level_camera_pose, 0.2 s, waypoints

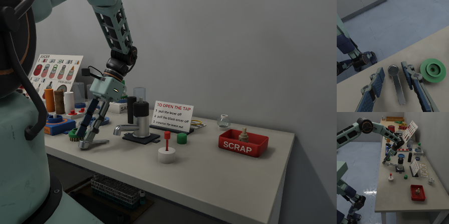R -250 248 704, -38 85 -37, -70 0 71, 46. Camera 299, 0 25 97, 100 -1 0
R437562426462585463430500571046

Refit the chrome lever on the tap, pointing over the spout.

R436566425463585462428500570046
